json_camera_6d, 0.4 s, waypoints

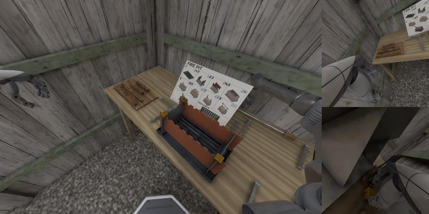R 450 -64 854, -13 42 90, -80 -57 15, 36, tips 14 25 134, 25 77 135, 6 77 135, -11 77 132. L -476 -30 445, 0 69 72, -19 71 -68, 39, tips 14 -23 134, 25 -78 136, 6 -78 135, -11 -80 131. Base. Camera 602, 0 -69 -72
{"right": {"position": [0.450, -0.064, 0.854], "rotation": [-0.580, 0.706, -0.407, -0.805, -0.574, 0.153], "gripper": 0.036, "thumb": [0.014, 0.025, 0.134], "index": [0.025, 0.077, 0.135], "middle": [0.006, 0.077, 0.135], "ring": [-0.011, 0.077, 0.132]}, "left": {"position": [-0.476, -0.030, 0.445], "rotation": [0.982, 0.137, -0.134, -0.191, 0.711, -0.677], "gripper": 0.039, "thumb": [0.014, -0.023, 0.134], "index": [0.025, -0.078, 0.136], "middle": [0.006, -0.078, 0.135], "ring": [-0.011, -0.080, 0.131]}, "base": [0.000, 0.000, 0.000]}

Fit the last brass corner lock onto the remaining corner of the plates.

{"right": {"position": [0.448, -0.051, 0.870], "rotation": [-0.566, 0.688, -0.454, -0.814, -0.555, 0.173], "gripper": 0.035, "thumb": [0.014, 0.025, 0.134], "index": [0.025, 0.077, 0.135], "middle": [0.006, 0.077, 0.135], "ring": [-0.011, 0.077, 0.132]}, "left": {"position": [-0.476, -0.030, 0.445], "rotation": [0.979, 0.147, -0.141, -0.204, 0.709, -0.675], "gripper": 0.039, "thumb": [0.014, -0.023, 0.134], "index": [0.024, -0.079, 0.135], "middle": [0.006, -0.079, 0.135], "ring": [-0.011, -0.080, 0.131]}, "base": [0.000, 0.000, 0.000]}
